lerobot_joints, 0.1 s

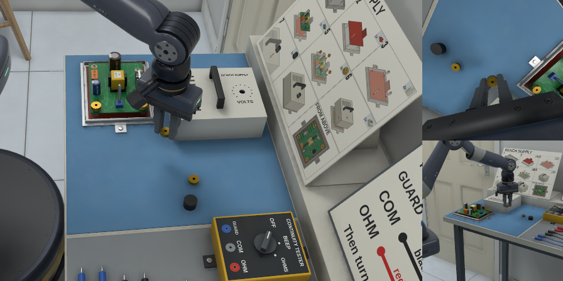R joints 12 43 68 0 68 -85, 580 -112 74, 1 1 -100, -95 31 0, 20. Torso joints 460. Base. Camera 654 -848 886, 1 67 -74, 98 12 13
{"j1.pos": 12.3, "j2.pos": 43.4, "j3.pos": 68.0, "j4.pos": 0.4, "j5.pos": 68.3, "j6.pos": -84.5, "grip.pos": 18, "t1.pos": 460.2, "forward.pos": 0.0, "left.pos": 0.0, "turn_left.pos": 0.0}

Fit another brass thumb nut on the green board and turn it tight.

{"j1.pos": 7.9, "j2.pos": 38.1, "j3.pos": 74.3, "j4.pos": 0.5, "j5.pos": 67.6, "j6.pos": -104.8, "grip.pos": 0, "t1.pos": 460.2, "forward.pos": 0.0, "left.pos": 0.0, "turn_left.pos": 0.0}
